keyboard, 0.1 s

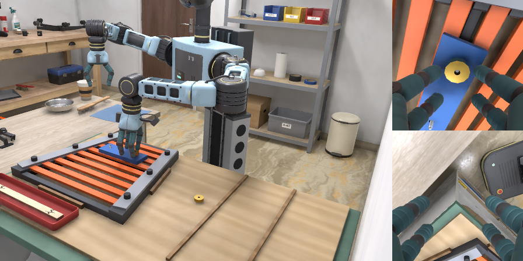R -391 390 1452, 0 100 0, 97 0 26, 60, tips 19 -38 131, 19 38 131, -19 37 131, -19 -38 131. L -199 509 1060, -7 100 1, -15 0 -99, 34, tips 19 25 131, 19 -25 131, -19 -25 131, -19 25 131. Base. Camera 587, 2 38 93, 100 -4 0

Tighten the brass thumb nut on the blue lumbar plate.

L> d1 f1 s4 q12
